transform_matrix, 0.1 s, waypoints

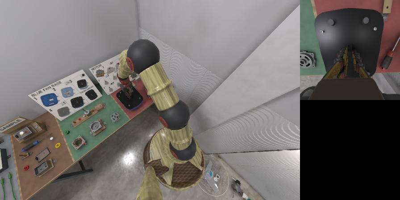R 586 192 897, 0 0 -100, 37 -93 0, 13. Camera 42 173 1704, 47 -16 -87, -32 -95 0
matrix: 0.929 0.371 0.002 0.586 0.371 -0.929 0.004 0.192 0.004 -0.003 -1.000 0.897; gripper: 0.013

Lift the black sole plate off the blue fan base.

matrix: 0.929 0.370 0.003 0.586 0.370 -0.929 -0.002 0.193 0.002 0.002 -1.000 0.903; gripper: 0.000
